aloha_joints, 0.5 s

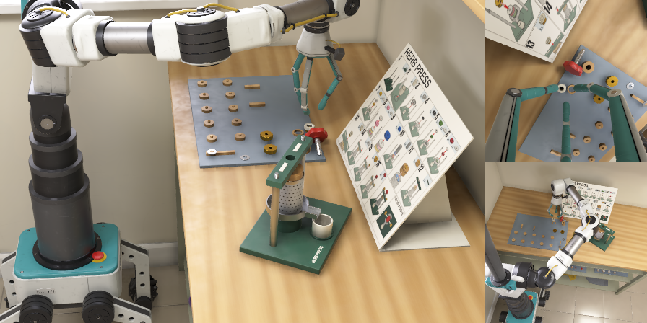R joints 111 36 -105 72 -77 89 33, 650 -179 90, 0 -1 -100, -100 -1 0, 36, tips 0 -25 200, 21 12 199, -21 12 199. Torso joints 271. Base. Camera 272 -1814 1025, 11 83 -55, 99 -12 2
[1.944, 0.625, -1.834, 1.254, -1.342, 1.546, 0.584, 0.21, 0.000, -0.025, 0.200, 0.021, 0.012, 0.199, -0.021, 0.012, 0.199, 0.271, 0.000, 0.000, 0.000]

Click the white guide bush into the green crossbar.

[1.894, 0.595, -1.833, 1.235, -1.355, 1.501, 0.552, 0.21, 0.000, -0.024, 0.200, 0.021, 0.013, 0.199, -0.022, 0.012, 0.200, 0.271, 0.000, 0.000, 0.000]
